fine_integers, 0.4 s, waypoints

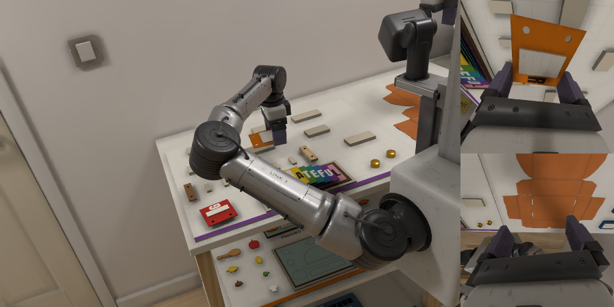R 402 -372 272, 0 0 -100, 0 -100 0, 94. L 504 152 82, 1 0 -100, 94 -34 1, 79. Base. Camera -381 684 684, 78 -33 -53, -48 -86 -16
40226,-37235,27248,-31408,-1,0,9400,50378,15243,8234,25630,18074,124,7903,0,0,0

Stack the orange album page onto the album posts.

40215,-37216,27280,-31418,-4,4,9400,38952,20348,9499,24621,19551,-68,7125,2,14,0
